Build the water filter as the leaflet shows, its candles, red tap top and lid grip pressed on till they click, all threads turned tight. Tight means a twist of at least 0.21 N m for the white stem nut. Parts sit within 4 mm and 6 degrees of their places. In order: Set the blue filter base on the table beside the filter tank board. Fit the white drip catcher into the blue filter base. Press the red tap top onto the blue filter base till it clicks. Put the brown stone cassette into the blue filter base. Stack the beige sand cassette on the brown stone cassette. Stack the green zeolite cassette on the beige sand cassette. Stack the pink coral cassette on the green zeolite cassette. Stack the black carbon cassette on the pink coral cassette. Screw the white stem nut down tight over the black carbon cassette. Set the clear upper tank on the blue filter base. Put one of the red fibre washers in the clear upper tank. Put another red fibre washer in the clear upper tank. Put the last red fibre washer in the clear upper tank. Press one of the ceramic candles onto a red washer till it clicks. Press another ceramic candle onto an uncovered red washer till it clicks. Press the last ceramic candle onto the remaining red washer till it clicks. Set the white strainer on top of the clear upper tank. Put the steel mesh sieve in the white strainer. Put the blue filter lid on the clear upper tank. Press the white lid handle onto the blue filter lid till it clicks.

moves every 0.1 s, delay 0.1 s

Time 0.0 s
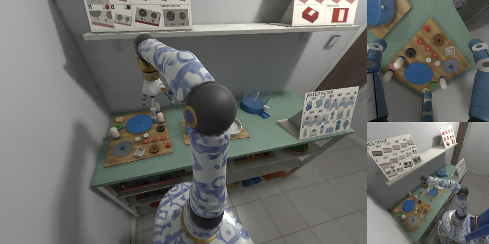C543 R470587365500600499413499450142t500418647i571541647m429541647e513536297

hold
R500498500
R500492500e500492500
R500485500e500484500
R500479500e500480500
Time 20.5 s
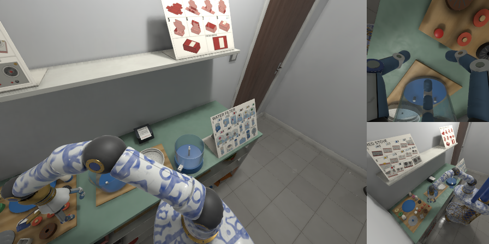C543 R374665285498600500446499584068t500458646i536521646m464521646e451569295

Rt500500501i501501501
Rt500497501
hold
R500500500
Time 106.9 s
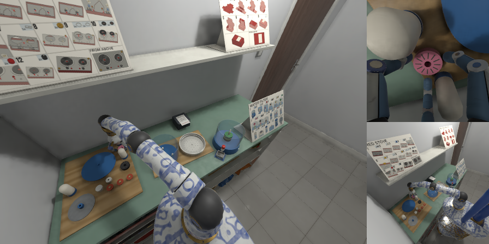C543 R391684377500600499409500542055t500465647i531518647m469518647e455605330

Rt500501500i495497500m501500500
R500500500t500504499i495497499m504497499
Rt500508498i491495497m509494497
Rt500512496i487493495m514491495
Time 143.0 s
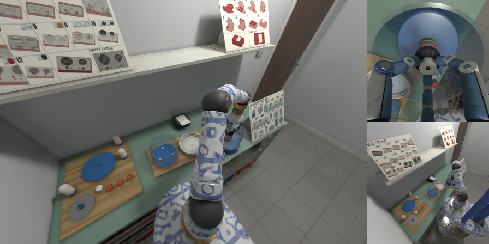C543 R581652393500600500549500413035t500474646i522512646m478512646e530559336

R500499500500445500500m497502500
R500499500500446500500
R500500500499446500500
R500500500499446500500t500499501
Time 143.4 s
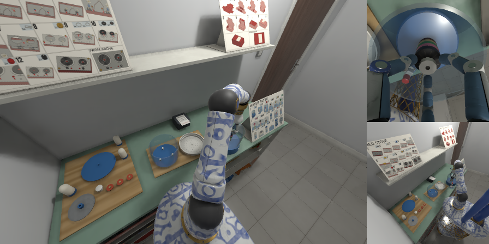C543 R581652393500600500595500468044t500470646i526515646m474515646e534558333

R500500500500446500500
R500500500500446500500
R500500500500447500500
R500500500500446500500
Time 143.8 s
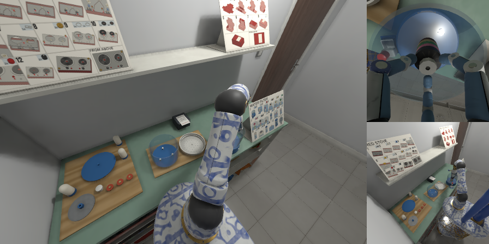C543 R581652393500600500587500550045t500469647i527515646m473515646e539557331

R500499500499445500500
R500499500499446500500
R500500500500446500500
R500500500500447500500
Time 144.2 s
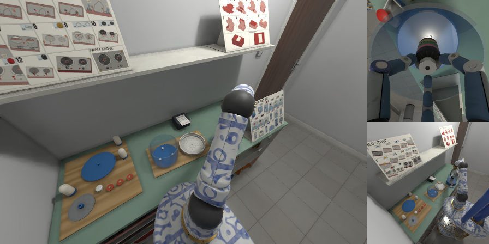C543 R581652393500600500521500598045t500469647i527515646m473515646e543556328

R500500500499446500500
R500500500499446500500
R500500500499446500500
R500500500500446500500
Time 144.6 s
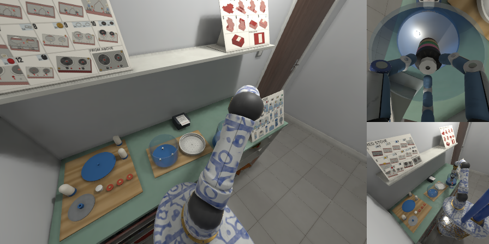C543 R581652393500600500434500575045t500469647i527515646m473515646e549556325

R500500500500447500500
R500500500500447500500e514502493
R500500500500446500500
R500500500499446500500t500503500i498499500m502499500
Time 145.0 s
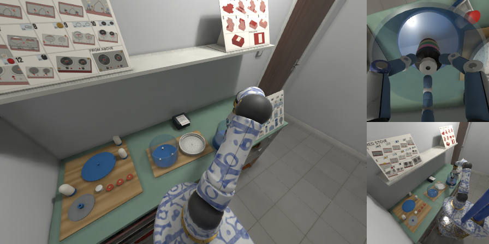C543 R581652393500600500400500501045t500469647i527515646m473515646e555557322

R499500500499447500500t500509500i493496500m507496500
R500500500500450500500t500513500i490494500m510494500
R500500499500469500500t500508500i490494500m510494500
R500501499500490500500t500506500i496498500m504498500
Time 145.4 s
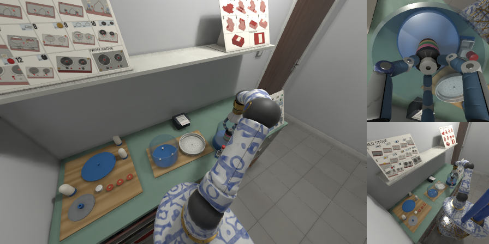C543 R581652393500600500427500432029t500479647i520511646m480511647e559558320

Rt500503499i499500500
R500501500t500509496i493496496m509496496
R500501500500500500500t500514493i485491492m516492492
Rt500517492i481488489m520489489
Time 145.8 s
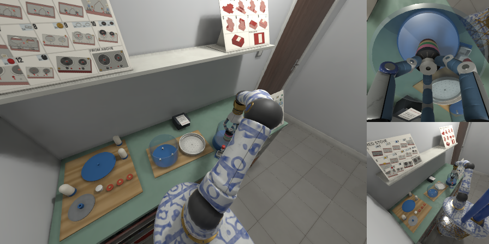C543 R581652393500600500429500429026t500480647i518511647m481510647e559558320

R499500499500504500500
R500500499500524500500
R500500499500544500500
R500500499501553500500
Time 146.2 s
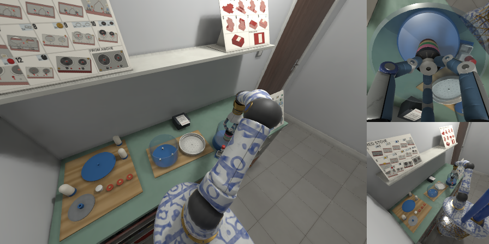C543 R581652393500600500414500449024t500481647i518510646m482510646e557558321

R499499500501554500500
R499499500500554500500
R499500500500554500500
R499499500500554500500
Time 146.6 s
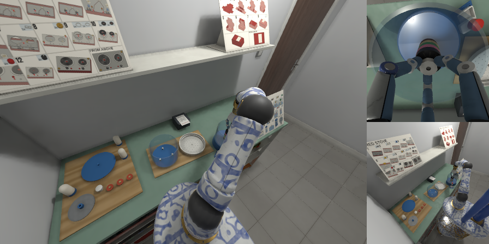C543 R581652393500600500404500529024t500481647i518510646m482510646e551556324

R499499500501554500500
R499499500501554500500
R499499500501554500500
R499499501500554501500
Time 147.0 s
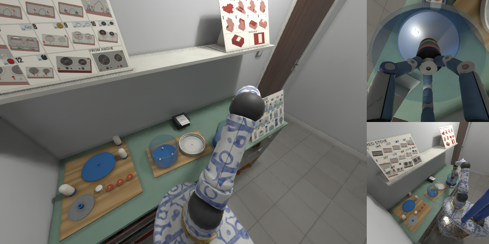C543 R581652392500600500457500591024t500481647i518510646m482510646e546556326

R499499501500554501500
R500499501501554500500
R500499501501554499500
R500499501500554500500e492501505
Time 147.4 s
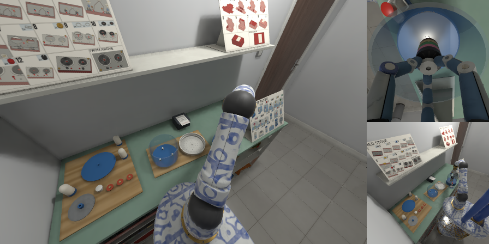C543 R581652392500600500539500592024t500480647i518510646m482510646e542556329

R500499501500553500500
R500499501501554500500
R500499501501554499500i480490489m518491490
R501499501500554500500
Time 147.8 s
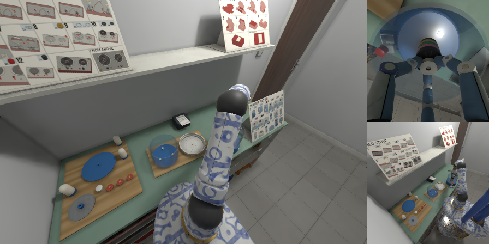C543 R581653392500600500594500533024t500481647i518510646m482510646e537557332

R501499501500554500500
R501499500500553499500
R501499500501554499500
R501499500501554500500
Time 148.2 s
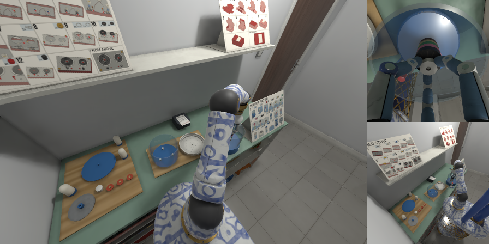C543 R581653392500600500588500452024t500481647i518510646m482510646e532559335

R501499500500553500500
R501499500500554500500
R501499499500554500500t500512495i485492493m514493493
R501499499500554500500t500504498i495497498m505497498
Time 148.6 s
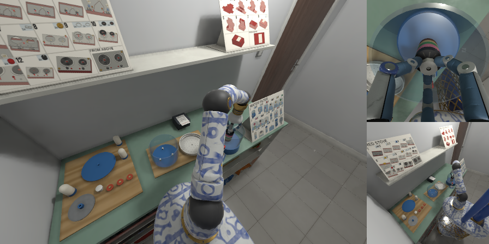C543 R581653393500600500534500406024t500481647i518510646m482510646e529561337

R500499499500547500500t500499500i501500500m499500500
R500499499500508500500t500499500i501501500m499500500
R500499499499466499500t500499500i501501500m499501500
R500499499499449499500t500498500i502501500m499502500
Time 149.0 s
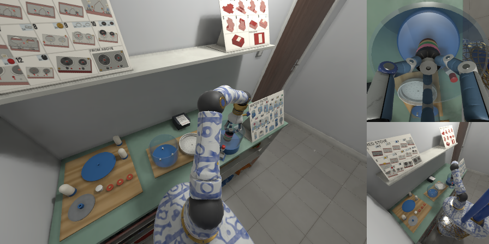C543 R581653393500600500482500402028t500479647i520511647m480510647e526562339

R500500500500446500500t500494500i505503500m496504500
R500500500500445500500t500490499i508504500m494504500
R500499500500446500500t500492499i505503500
R500500500499446500500t500496500
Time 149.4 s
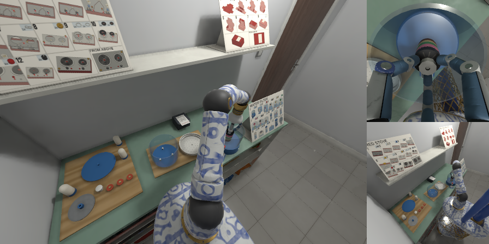C543 R581652393500600500559500419038t500473647i524514647m477513647e530559336

R500500500499446500500
R500500500500446500500t500501500
R500499500500446500500
R500499500500446500500
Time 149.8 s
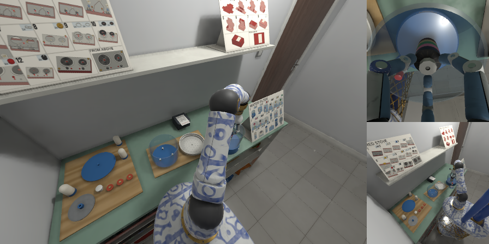C543 R581652393501600500600499500045t500469647i526515647m474515647e536557332

R500500500499447500500
R500500500499446500500
R500500500500445500500
R500500500500446500500
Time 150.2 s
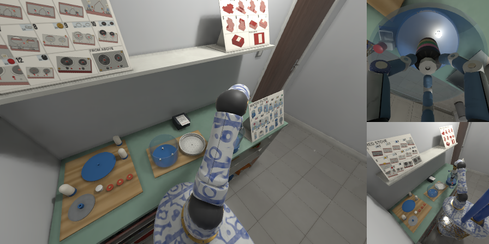C543 R581652393501600500567500574045t500470646i526515647m474515647e541556329

R500499500499447500500
R500499500499446500500
R500500500499447500500
R500500500499446500500
